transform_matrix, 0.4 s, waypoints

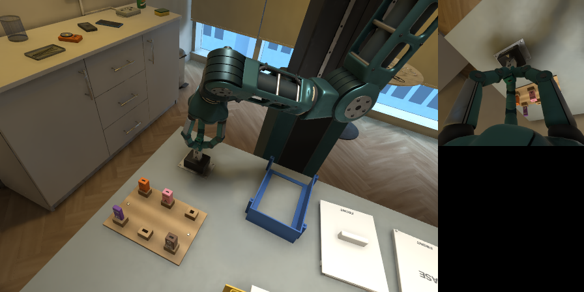R 54 -344 93, -1 -9 -100, 100 7 -1, 10, tips 0 -12 152, 10 6 150, -14 8 152. Base. Camera 503 -362 505, -72 11 -68, 3 99 13
matrix: -0.075 0.997 -0.008 0.054 0.993 0.074 -0.090 -0.344 -0.089 -0.014 -0.996 0.093; gripper: 0.010; thumb: 0.000 -0.012 0.152; index: 0.010 0.006 0.150; middle: -0.014 0.008 0.152
base: 0.000 0.000 0.000

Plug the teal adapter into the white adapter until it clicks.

matrix: -0.075 0.997 -0.006 0.055 0.993 0.075 -0.089 -0.345 -0.088 -0.012 -0.996 0.093; gripper: 0.014; thumb: 0.000 -0.014 0.152; index: 0.012 0.007 0.151; middle: -0.016 0.009 0.152
